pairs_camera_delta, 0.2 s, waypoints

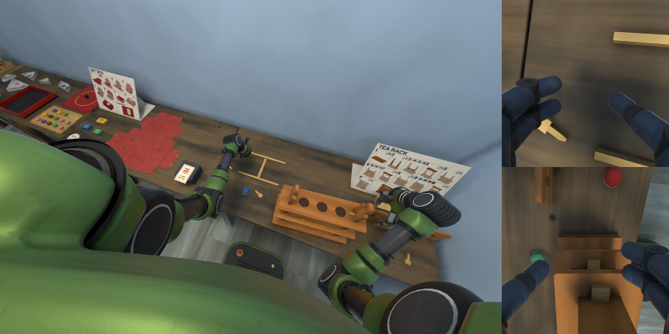R 535 183 684, 8 56 82, -17 82 -55, 65, tips 0 -42 145, 12 40 146, -12 41 146. L -57 -83 1060, -14 8 99, 91 39 10, 42, tips 0 30 145, 12 -29 146, -12 -29 146. Base. Camera 1720, 0 -51 -86

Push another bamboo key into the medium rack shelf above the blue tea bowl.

R: position x=+5 y=+1 z=-3 rotation rx=-1.3 ry=+0.3 rz=-1.9 grip=+1 thumb thumb_x=+0 thumb_y=+0 thumb_z=+0 index index_x=+0 index_y=+1 index_z=+0 middle middle_x=+0 middle_y=+1 middle_z=+0 | L: position x=-36 y=+12 z=+3 rotation rx=-8.1 ry=-3.1 rz=-17.9 grip=-11 thumb thumb_x=+0 thumb_y=-7 thumb_z=-1 index index_x=+0 index_y=+6 index_z=-1 middle middle_x=+0 middle_y=+6 middle_z=-1 | base forward=+0 left=-1 turn_left=+0.0
